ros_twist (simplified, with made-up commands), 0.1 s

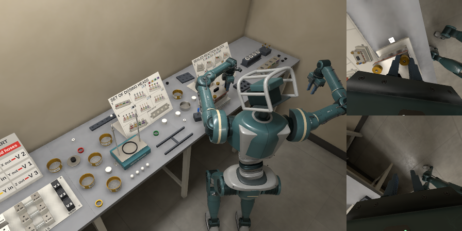R 455 -504 1022, 0 0 -100, -98 -20 0, 33. L 569 45 967, 0 -1 -100, -99 -10 0, 23. Base. Camera -837 471 2094, 71 -2 -71, -2 -100 0

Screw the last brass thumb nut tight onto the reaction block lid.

right_twist: {linear: {x: 0.000, y: 0.000, z: 0.000}, angular: {x: 0.00, y: 0.00, z: 0.00}}
right_gripper: {position: 0.033}
left_twist: {linear: {x: 0.000, y: 0.000, z: 0.000}, angular: {x: 0.00, y: -0.02, z: -2.20}}
left_gripper: {position: 0.018}
cmd_vel: {linear: {x: 0.000, y: 0.000}, angular: {z: 0.00}}
